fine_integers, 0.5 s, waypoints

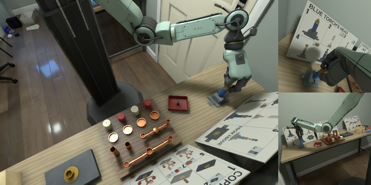R 700 288 132, 0 0 -100, 83 -55 0, 18, tips 20 37 148, 31 72 149, 7 77 150, -13 51 67. Base. Camera 733 -257 689, -44 34 -83, 69 72 -6
70035,28796,13182,-27689,-14838,-31,1822,2026,3703,14757,3117,7192,14910,697,7677,14982,-1346,5129,6737,0,0,0

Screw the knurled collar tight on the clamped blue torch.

69997,28592,13166,-29122,-11583,-34,0,2926,7203,13257,2817,5692,14310,697,5677,13982,-1344,5106,6715,-5,0,0
